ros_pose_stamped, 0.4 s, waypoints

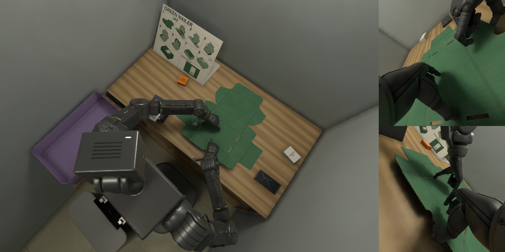R 396 -49 46, 9 5 -99, 87 48 10, 30, tips 13 10 92, 13 68 91, 5 37 62, -9 34 56, -18 33 50. L 511 33 31, 1 0 -100, -41 91 -1, 61, tips 12 12 102, 13 -88 104, 5 -37 63, -8 -34 56, -18 -32 50. Base. Camera 131 -141 1223, 23 22 -95, 70 -72 1
right_pose: {position: {x: 0.3961, y: -0.0495, z: 0.0455}, orientation: {x: 0.510, y: 0.858, z: 0.044, w: 0.027}}
right_gripper: {position: 0.0300}
right_thumb: {thumb_x: 0.0130, thumb_y: 0.0100, thumb_z: 0.0918}
right_index: {index_x: 0.0132, index_y: 0.0684, index_z: 0.0909}
right_middle: {middle_x: 0.0051, middle_y: 0.0367, middle_z: 0.0624}
right_ring: {ring_x: -0.0085, ring_y: 0.0338, ring_z: 0.0556}
right_little: {little_x: -0.0182, little_y: 0.0330, little_z: 0.0503}
left_pose: {position: {x: 0.5106, y: 0.0333, z: 0.0308}, orientation: {x: -0.210, y: 0.978, z: -0.003, w: 0.005}}
left_gripper: {position: 0.0613}
left_thumb: {thumb_x: 0.0124, thumb_y: 0.0116, thumb_z: 0.1020}
left_index: {index_x: 0.0132, index_y: -0.0878, index_z: 0.1041}
left_middle: {middle_x: 0.0051, middle_y: -0.0367, middle_z: 0.0627}
left_ring: {ring_x: -0.0084, ring_y: -0.0338, ring_z: 0.0557}
left_little: {little_x: -0.0182, little_y: -0.0324, little_z: 0.0497}
base: {forward: 0.0000, left: 0.0000, turn_left: 0.000}

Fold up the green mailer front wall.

right_pose: {position: {x: 0.4029, y: -0.0497, z: 0.0476}, orientation: {x: 0.509, y: 0.859, z: 0.045, w: 0.027}}
right_gripper: {position: 0.0144}
right_thumb: {thumb_x: 0.0080, thumb_y: 0.0159, thumb_z: 0.0878}
right_index: {index_x: 0.0132, index_y: 0.0685, index_z: 0.0909}
right_middle: {middle_x: 0.0052, middle_y: 0.0367, middle_z: 0.0624}
right_ring: {ring_x: -0.0086, ring_y: 0.0339, ring_z: 0.0563}
right_little: {little_x: -0.0178, little_y: 0.0333, little_z: 0.0504}
left_pose: {position: {x: 0.5064, y: 0.0342, z: 0.0161}, orientation: {x: -0.203, y: 0.979, z: 0.000, w: -0.001}}
left_gripper: {position: 0.0463}
left_thumb: {thumb_x: 0.0130, thumb_y: 0.0052, thumb_z: 0.1031}
left_index: {index_x: 0.0186, index_y: -0.0740, index_z: 0.1078}
left_middle: {middle_x: 0.0051, middle_y: -0.0371, middle_z: 0.0629}
left_ring: {ring_x: -0.0084, ring_y: -0.0341, ring_z: 0.0558}
left_little: {little_x: -0.0181, little_y: -0.0324, little_z: 0.0497}
base: {forward: 0.0002, left: 0.0000, turn_left: 0.000}
